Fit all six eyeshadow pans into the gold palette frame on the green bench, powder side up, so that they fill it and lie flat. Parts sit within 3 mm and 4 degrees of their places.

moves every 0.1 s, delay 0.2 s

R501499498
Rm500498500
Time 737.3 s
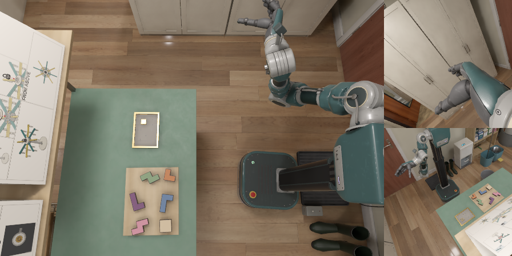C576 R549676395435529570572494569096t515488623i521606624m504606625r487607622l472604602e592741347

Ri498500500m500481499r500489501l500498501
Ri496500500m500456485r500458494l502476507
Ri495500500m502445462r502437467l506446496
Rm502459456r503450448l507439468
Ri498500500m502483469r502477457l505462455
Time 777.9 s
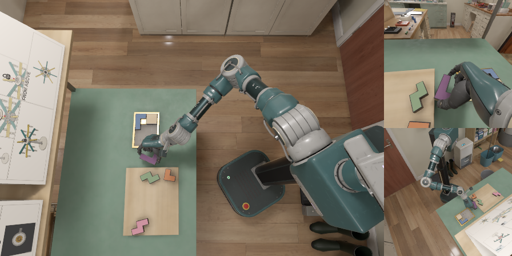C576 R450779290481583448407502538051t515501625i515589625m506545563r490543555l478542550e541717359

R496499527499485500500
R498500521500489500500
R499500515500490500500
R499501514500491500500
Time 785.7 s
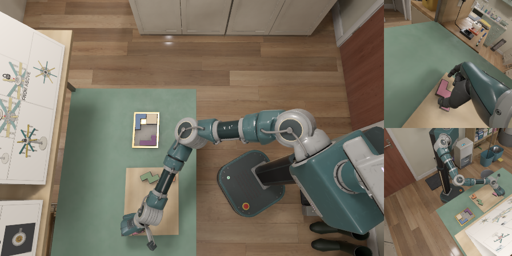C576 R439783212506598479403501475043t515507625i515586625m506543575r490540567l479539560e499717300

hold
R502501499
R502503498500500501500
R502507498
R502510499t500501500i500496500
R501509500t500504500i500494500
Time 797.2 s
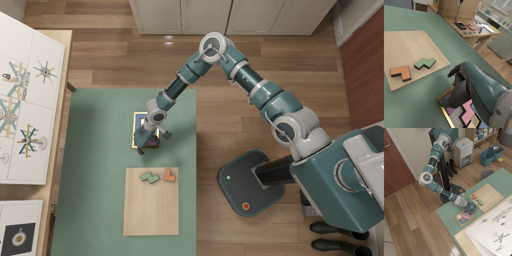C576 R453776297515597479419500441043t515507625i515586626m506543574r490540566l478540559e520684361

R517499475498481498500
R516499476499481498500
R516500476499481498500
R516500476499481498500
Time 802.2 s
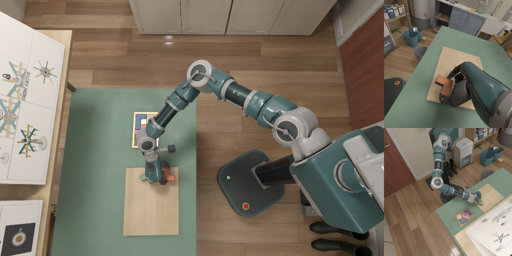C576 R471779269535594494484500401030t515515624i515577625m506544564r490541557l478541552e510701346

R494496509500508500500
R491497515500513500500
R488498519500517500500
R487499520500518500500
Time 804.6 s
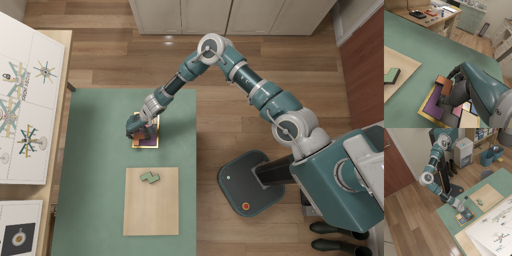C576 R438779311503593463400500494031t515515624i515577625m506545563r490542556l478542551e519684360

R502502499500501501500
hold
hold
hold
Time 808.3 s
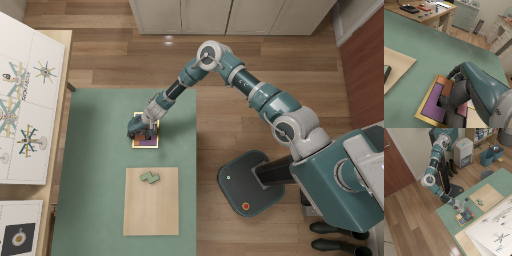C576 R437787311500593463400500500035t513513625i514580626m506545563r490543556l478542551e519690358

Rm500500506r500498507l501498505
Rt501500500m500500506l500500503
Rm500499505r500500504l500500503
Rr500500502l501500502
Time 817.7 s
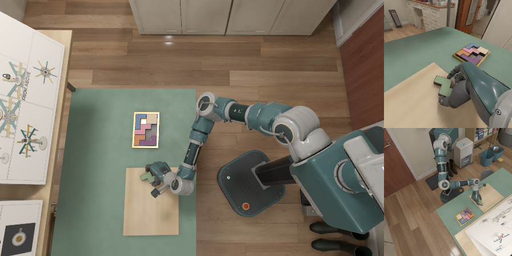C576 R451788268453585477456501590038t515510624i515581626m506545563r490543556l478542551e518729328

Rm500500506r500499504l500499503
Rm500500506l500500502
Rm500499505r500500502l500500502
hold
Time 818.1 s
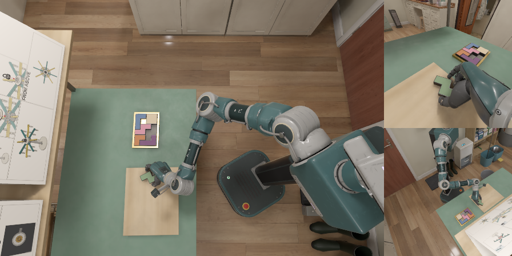C576 R451788268453585477456501590038t515511624i515583626m506545570r490541561l478540555e518729328

Rr500500502
R502499499500500501500t500501500i500499500r500499504l501499503
Rt500505500i500496500
R502499499500500501500
Rt500504500i500495500
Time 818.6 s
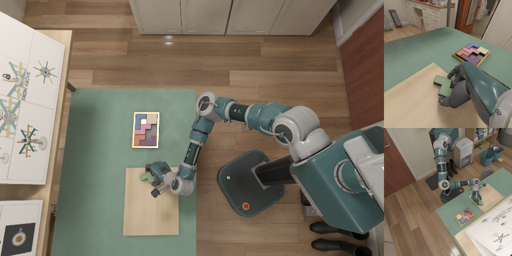C576 R451788268453585477456500590037t515511624i515583626m506544574r490541564l478539558e518729328

Rt500504500i500495500
Rt500501500i500498500
Rt501506499i501494499m500500499r500500498l500501498
Rt501508499i501492499m500500497r500500497l501500497
Rl501500497
R501497499t500510499i500491499m500500497r500500497l501501497
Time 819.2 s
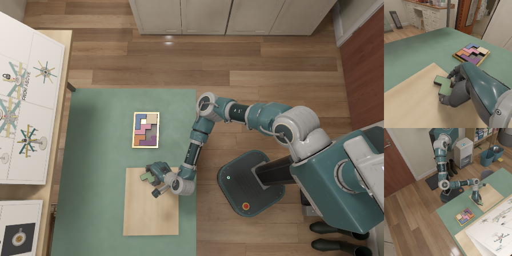C576 R452788268452585477456500590031t515515624i515578626m506544574r490540566l479539559e518729328

R501494499m500500497r500500497l501501497
R501488500i501491499m500500497r500500497
R501483500t501509499m500500497r500500497l500500498
R501482500e495492505
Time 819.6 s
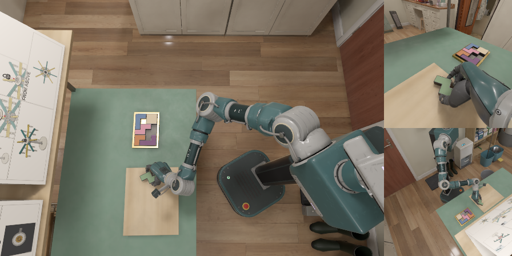C576 R452787267452585477456500590030t515515624i515577625m506544570r490540562l479540555e518729328

R501484500m500500497r500501497l500500498e495492504
R501490499
Rm500500497r500501498l500501498
hold
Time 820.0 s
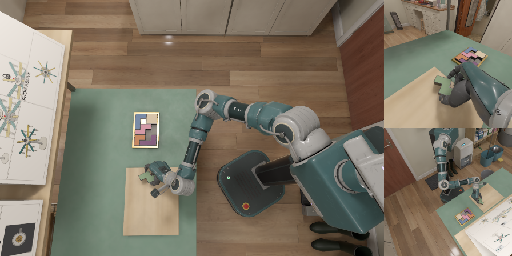C576 R452781268452585477456500590030t515516624i515577626m506544566r490540559l479540553e517726330

hold
R502498502500499500500m500501499r500501499l500501499
R501497506500497500500
R500497515500492500500
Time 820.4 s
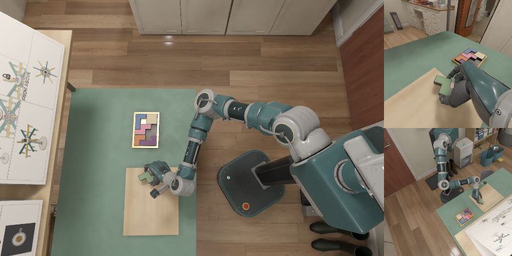C576 R451780267452585477456500590030t515516624i515577626m507544564r490541557l478541551e517726330

R500497522500487500500r500502499
R501498529500484500500
R500498531500482500500
R500498532500481500500
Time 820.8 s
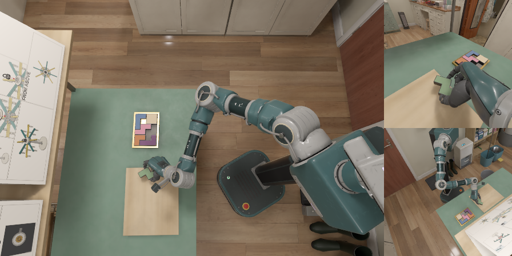C576 R451779273455585472447500585031t515516624i515577626m506545563r490542556l478542551e518721338

R500498531500481500500
R500499532500482500500
R500499532500482500500
R499499532499482500500
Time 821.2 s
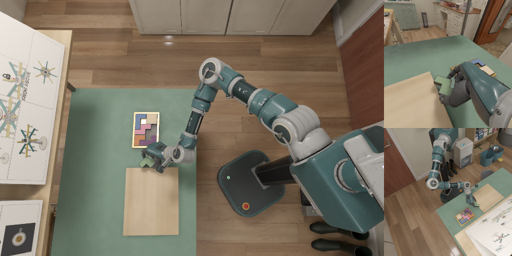C576 R451778285464585462427500568031t515516624i515577626m506545563r490543556l478542550e521706354

R499499532499481500500
R499499531500481500500
R499498531500482500500
R499498529500482500500
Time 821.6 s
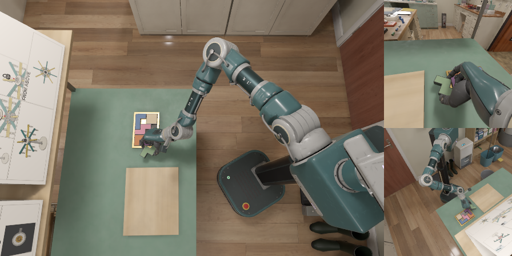C576 R451778298475585453412500547031t515516624i515577626m506545563r490543556l478542550e524690363

R500498528500483500500
R501500519500487500500
R501501510500491500500e505503503
R501501506500494500500e508509504
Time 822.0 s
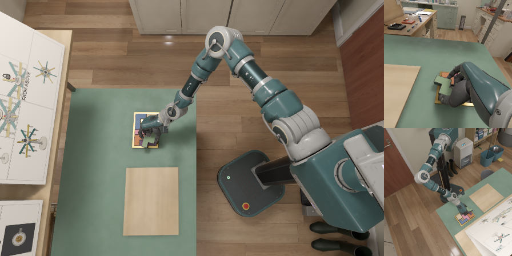C576 R450778310488585448403500523031t515516624i515577626m506545563r490543556l478542550e525679365

R501501510500496500500e511512505
R500500509500496500500
R500501508500495500500
R501501509500495500500
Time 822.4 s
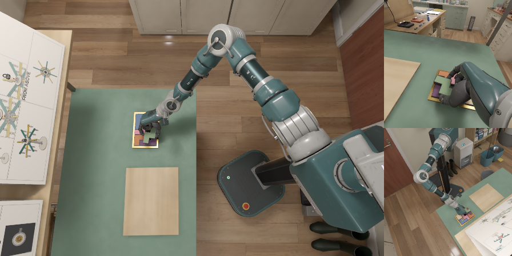C576 R451779314494585448401500512031t515516624i515577626m506545563r490543556l478542550e528680367

R501504511500495500500
R501507510500495500500
R501507505e508521499
R501505501500499501500e504509499
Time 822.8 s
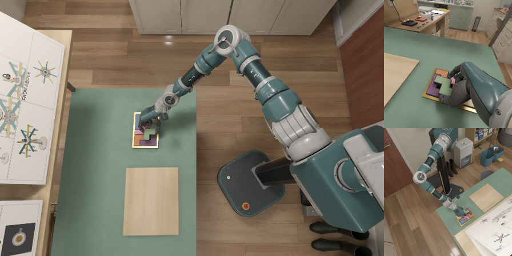C576 R450780319498585447400501505031t515516624i515577626m506545563r490543556l478542550e534687369

Re501505499
hold
hold
hold
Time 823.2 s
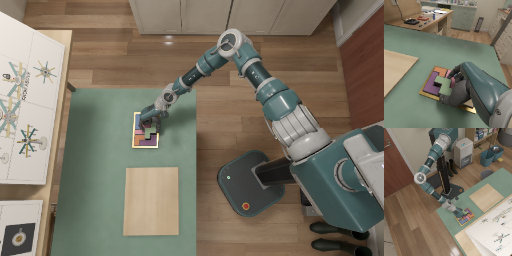C576 R450783320499585447400500502031t515516624i515577626m506545563r490543556l478542550e536692369

hold
R502501499500499500500
R502503498500498500500
R502503498
R501502499
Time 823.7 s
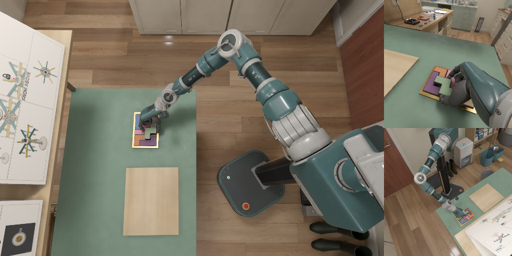C576 R450783320499585447400500502031t515516624i515577626m506545563r490543556l478542550e536692369

R501502499e497502498
R501503499e497502498
Rt502509499i500491499e500502499
hold
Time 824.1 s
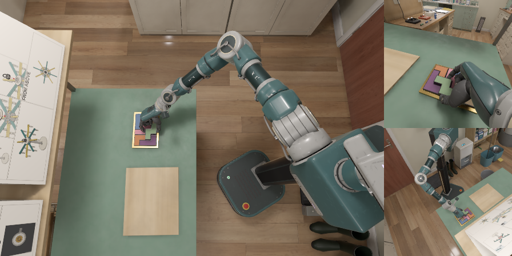C576 R450785320500585447400500501031t515516624i515577626m506545563r490543556l478542550e536694368

hold
hold
hold
Rt500505500i500495500
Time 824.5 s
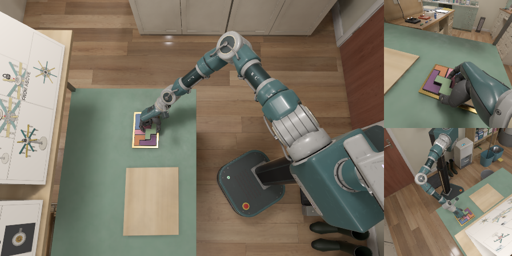C576 R450785320500585447400500501031t516516624i514577625m506545563r490543556l478542550e535694368

R502500499t500501500i501500500
Rt500499500i500501500
Rt500498500i500502500
R501500500t500497500i500502500
Rt500497500i500503500
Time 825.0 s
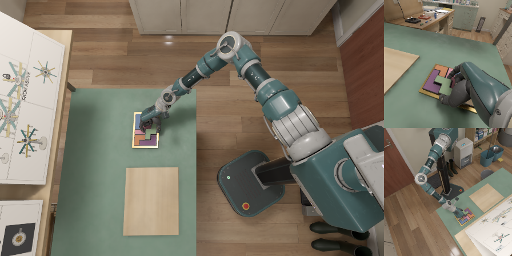C576 R451785320500585447400500501033t516514624i515579626m506545563r490543556l478542550e536694368

Ri500504500
Ri499504500
Ri499504500
hold
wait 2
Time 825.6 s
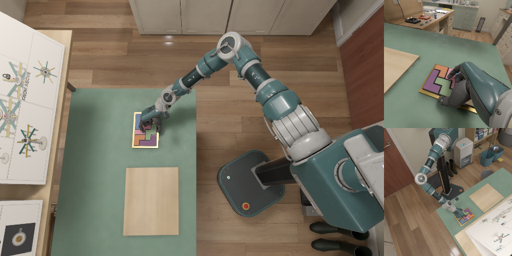C576 R451785320499585447400500501038t515511624i514583626m506545563r490543556l478542550e536694368

R501497499
R501494499t500497500i500506499m500499503r500499502l500499501
R501486498t500491500i500510499m500499506r500496504l501498505
R503479496501502500500t500486500i501512500r500499505l500499504
R504478491500504500500t500484500i501511501m500500506r500499503l501498504
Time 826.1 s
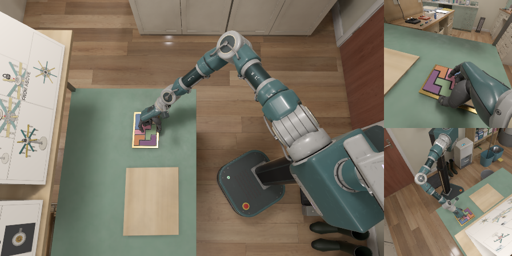C576 R450784320499585447400500501041t515510624i514587625m506544564r490543557l478541551e535693368

R506482486500505500500t500485498i501511499m500500506r499501505l500499504
R507484484500505500500i500508498l501499504
R508484482500505500500l500501503e494482500
R511482473500507500500r500500502l500500502e500491502
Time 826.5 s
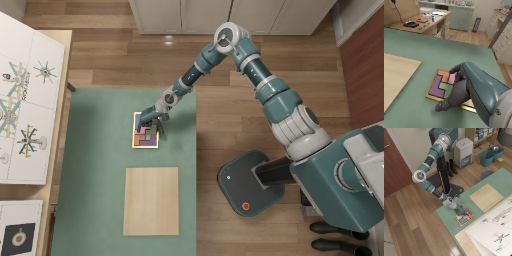C576 R452776316497585448400500506067t515491624i515602625m506544573r490541563l478539557e532683369

R515479463500509500500t500499500l500500501e505499503
R518477457500509500500e503503501
R517477455500509500500r500499501e495502496
R516479455500509500500
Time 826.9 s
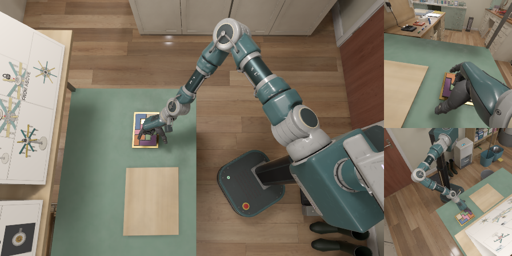C576 R456769303491585448401500517072t515488623i515606623m506544574r490541565l478539560e531678369

R515480457500510500500e452462470
R514481458501512500500e442457456
R513488463500511500500e453470459
R510495475500507500500
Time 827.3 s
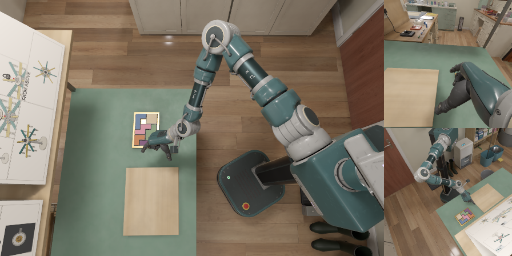C576 R462760286484585450405500531072t515488623i515606623m506544574r490540566l478539560e521671363

R505498489500503500500
hold
hold
hold
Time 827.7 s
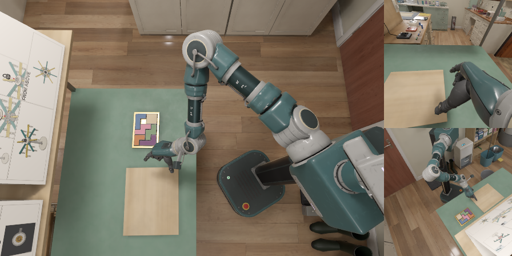C576 R465758277479585452408500539072t515488623i515606623m506544574r490540566l478539560e507663350

hold
hold
hold
hold
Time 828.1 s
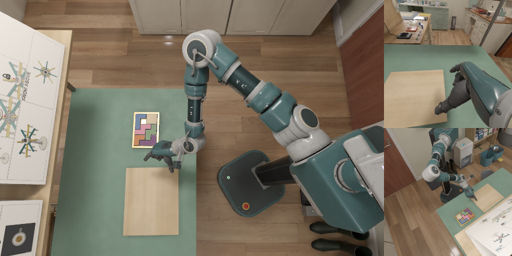C576 R465758277480585452408500539072t515488623i515606623m506544574r490540566l478539560e507663350

hold
hold
hold
hold
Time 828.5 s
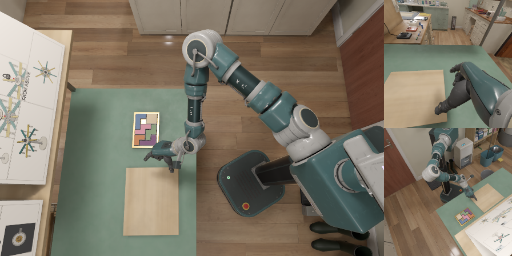C576 R465758277480585452408500539072t515488623i515606623m506544574r490540566l478539560e507663350

hold
hold
hold
hold
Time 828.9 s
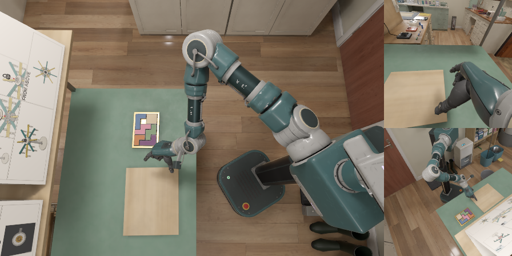C576 R465758277480585452408500539072t515488623i515606623m506544574r490540566l478539560e507663350

done
